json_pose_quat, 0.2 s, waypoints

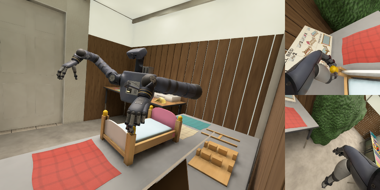R 443 -360 293, 0 0 -100, 100 0 0, 96, tips 15 -12 123, 21 106 124, 4 106 125, -13 107 122, -28 104 102. L 622 307 163, 0 0 -100, -99 -11 0, 17, tips 14 -29 124, 24 -60 125, 6 -63 125, -10 -43 56, -22 -42 51. Base. Camera 1069 540 390, -90 -41 -16, -44 89 13
{"right": {"position": [0.443, -0.360, 0.293], "rotation": [0.000, -0.707, -0.707, 0.000], "gripper": 0.096, "thumb": [0.015, -0.012, 0.123], "index": [0.021, 0.106, 0.124], "middle": [0.004, 0.106, 0.125], "ring": [-0.013, 0.107, 0.122], "little": [-0.028, 0.104, 0.102]}, "left": {"position": [0.622, 0.307, 0.163], "rotation": [0.001, -0.745, 0.667, 0.001], "gripper": 0.017, "thumb": [0.014, -0.029, 0.124], "index": [0.024, -0.060, 0.125], "middle": [0.006, -0.063, 0.125], "ring": [-0.010, -0.043, 0.056], "little": [-0.022, -0.042, 0.051]}, "base": [0.000, 0.000, 0.000]}

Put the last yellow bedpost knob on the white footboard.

{"left": {"position": [0.622, 0.307, 0.157], "gripper": 0.002, "thumb": [0.016, -0.043, 0.120], "index": [0.023, -0.053, 0.123], "middle": [0.006, -0.055, 0.122], "ring": [-0.010, -0.043, 0.055], "little": [-0.021, -0.042, 0.051]}}
